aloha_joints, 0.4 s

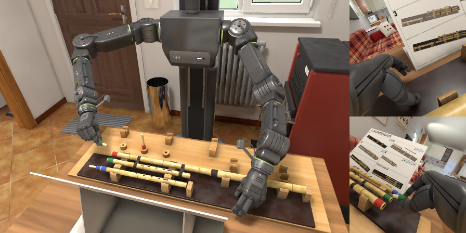R joints 81 59 -104 91 40 -3 70, 625 -223 105, 30 49 -82, 89 15 42, 2, tips 13 28 105, 13 49 107, 6 37 56, -8 35 50, -18 33 45. L joints 51 30 -35 52 65 -46 3, 705 270 36, 11 -38 -92, -99 0 -12, 52, tips 13 -7 104, 20 -71 105, 5 -71 105, -8 -34 55, -18 -33 50. Torso joints 648. Base. Camera 1132 227 632, -78 -25 -57, -27 96 -4
[0.891, 0.530, -0.608, 0.906, 1.136, -0.810, 0.045, 0.64, 0.013, -0.007, 0.104, 0.020, -0.071, 0.105, 0.005, -0.071, 0.105, -0.008, -0.034, 0.055, -0.018, -0.033, 0.050, 1.420, 1.033, -1.821, 1.595, 0.703, -0.046, 1.226, 0.03, 0.013, 0.028, 0.105, 0.013, 0.049, 0.107, 0.006, 0.037, 0.056, -0.008, 0.035, 0.050, -0.018, 0.033, 0.045, 0.648, 0.000, 0.000, 0.000]

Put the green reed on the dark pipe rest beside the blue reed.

[0.880, 0.522, -0.605, 0.893, 1.141, -0.786, 0.025, 0.65, 0.007, -0.006, 0.105, 0.020, -0.071, 0.105, 0.005, -0.071, 0.105, -0.008, -0.034, 0.055, -0.018, -0.033, 0.050, 1.265, 0.955, -1.790, 1.360, 0.809, 0.239, 1.306, 0.00, 0.014, 0.038, 0.102, 0.015, 0.038, 0.103, 0.006, 0.037, 0.056, -0.008, 0.035, 0.049, -0.017, 0.033, 0.045, 0.647, 0.000, 0.000, 0.000]
